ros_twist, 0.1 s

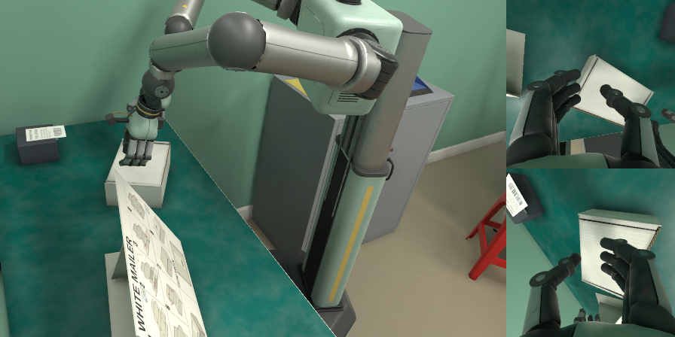R 592 -90 966, 42 6 -91, -91 -2 -42, 29, tips 0 -24 144, 23 23 146, 0 23 147, -23 23 147. L 610 106 985, 34 -8 -94, 32 -93 20, 30, tips 0 24 145, 23 -23 147, 0 -23 146, -23 -22 147. Base. Camera 498 1056 1622, -19 -80 -57, -98 15 12

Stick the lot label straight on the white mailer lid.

right_twist: {linear: {x: 0.194, y: -0.107, z: 0.031}, angular: {x: 0.12, y: -0.93, z: 0.34}}
right_gripper: {position: 0.023}
right_thumb: {thumb_x: 0.000, thumb_y: 0.028, thumb_z: -0.012}
right_index: {index_x: 0.000, index_y: -0.009, index_z: -0.005}
right_middle: {middle_x: 0.000, middle_y: -0.020, middle_z: -0.003}
right_ring: {ring_x: 0.000, ring_y: -0.015, ring_z: -0.003}
left_twist: {linear: {x: 0.021, y: -0.047, z: -0.006}, angular: {x: 0.21, y: 0.33, z: -0.45}}
left_gripper: {position: 0.022}
left_thumb: {thumb_x: 0.000, thumb_y: 0.000, thumb_z: 0.000}
left_index: {index_x: 0.000, index_y: 0.000, index_z: 0.000}
left_middle: {middle_x: 0.000, middle_y: 0.010, middle_z: -0.005}
left_ring: {ring_x: 0.000, ring_y: 0.000, ring_z: 0.000}
cmd_vel: {linear: {x: 0.000, y: 0.000}, angular: {z: 0.00}}
